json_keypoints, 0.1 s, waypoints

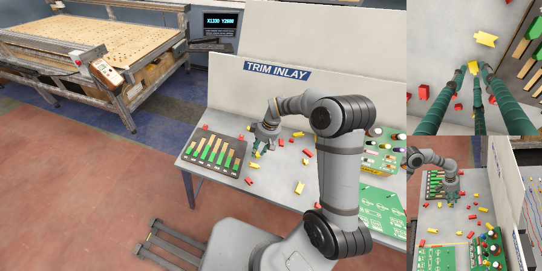R 528 92 17, -1 0 -100, -88 48 1, 40. Base. Camera 12 196 680, 60 23 -77, 35 -94 0
{"arm": {"points": [528.8, 91.5, 136.8, 554.5, 77.4, 16.6, 501.8, 106.2, 17.0]}, "base": [0.0, 0.0, 0.000]}

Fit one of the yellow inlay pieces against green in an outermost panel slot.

{"arm": {"points": [528.7, 91.3, 137.0, 547.4, 81.2, 16.8, 508.8, 102.4, 17.1]}, "base": [0.0, 0.6, 0.000]}
